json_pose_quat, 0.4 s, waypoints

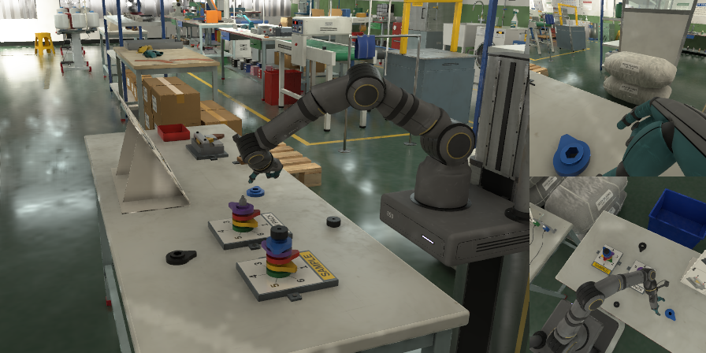R 417 -328 73, 8 -63 -77, -99 -14 1, 46, tips 13 -1 104, 13 79 105, 5 36 62. Base. Camera 942 1053 585, -34 -88 -32, -93 36 0
{"arm": {"position": [0.417, -0.328, 0.073], "rotation": [0.226, 0.710, -0.617, 0.255], "gripper": 0.046, "thumb": [0.013, -0.001, 0.104], "index": [0.013, 0.079, 0.105], "middle": [0.005, 0.036, 0.062]}, "base": [0.000, 0.000, 0.000]}

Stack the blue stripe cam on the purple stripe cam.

{"arm": {"position": [0.418, -0.385, 0.029], "rotation": [0.230, 0.694, -0.634, 0.254], "gripper": 0.047}}
